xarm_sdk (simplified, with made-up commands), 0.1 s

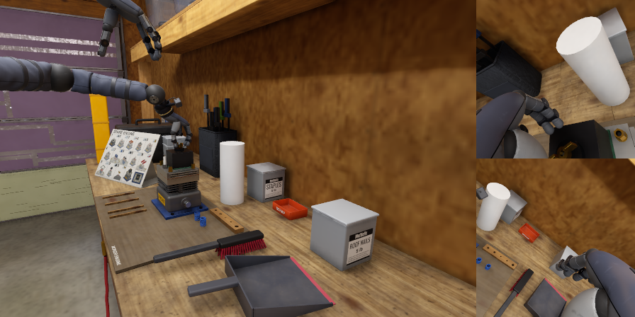R 435 74 573, 0 0 -100, 100 0 0, 96, tips 15 -12 123, 21 106 124, 4 106 125, -13 107 122, -28 104 102. L 681 422 282, 0 0 -100, -93 -38 0, 43, tips 15 -17 124, 24 -75 126, 6 -76 125, -10 -40 66, -22 -39 60. Base. Camera 290 -642 482, 52 82 -23, 85 -53 1
right.set_servo_cartesian([434.7, 73.5, 573.5, 180.0, 0.0, 90.0])
right.set_gripper_position(850)
right.move_thumb(14.9, -12.0, 123.1)
right.move_index(21.1, 105.6, 124.2)
right.move_middle(3.9, 106.3, 125.3)
right.move_ring(-12.6, 106.7, 121.6)
right.move_little(-28.2, 104.3, 102.2)
left.set_servo_cartesian([680.7, 422.4, 282.2, -180.0, 0.2, -67.8])
left.set_gripper_position(381)
left.move_thumb(15.2, -17.5, 124.3)
left.move_index(23.7, -75.4, 125.6)
left.move_middle(6.3, -75.5, 125.1)
left.move_ring(-9.8, -39.9, 66.3)
left.move_little(-21.5, -39.0, 59.9)
base.move(0.0, 0.0, 0.0)

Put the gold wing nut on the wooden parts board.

right.set_servo_cartesian([435.3, 72.8, 573.4, 180.0, 0.0, 90.0])
left.set_servo_cartesian([677.1, 420.6, 283.0, -180.0, 0.2, -62.3])
left.set_gripper_position(316)
left.move_thumb(15.2, -21.5, 124.3)
left.move_index(23.7, -70.5, 125.6)
left.move_middle(6.3, -70.5, 125.1)
left.move_ring(-9.8, -39.9, 65.4)
left.move_little(-20.4, -38.9, 59.5)
